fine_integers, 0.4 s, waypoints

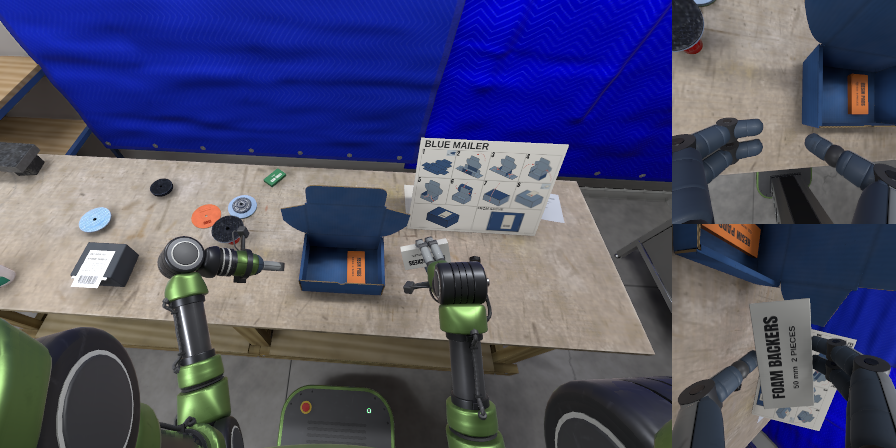R 460 -203 1099, 81 8 -58, 53 30 79, 51, tips 0 -34 145, 12 35 147, -12 34 147. L 432 205 1054, 36 -21 -91, -8 -98 19, 40, tips 0 29 130, 12 -28 131, -12 -28 131. Base. Head 3 57. Camera 101 4 1792, 54 3 -84, 5 -100 0
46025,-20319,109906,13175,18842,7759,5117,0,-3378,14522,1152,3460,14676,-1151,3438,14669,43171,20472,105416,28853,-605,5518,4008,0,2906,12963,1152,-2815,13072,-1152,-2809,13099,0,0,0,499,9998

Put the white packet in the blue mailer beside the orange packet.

47624,-12230,109906,19704,12734,9576,3661,0,-2294,14343,1152,2597,14563,-1152,2471,14537,43221,20452,105424,28853,-604,5516,3983,0,2872,12999,1151,-2858,13115,-1152,-2845,13141,-3,-16,-7,504,9998
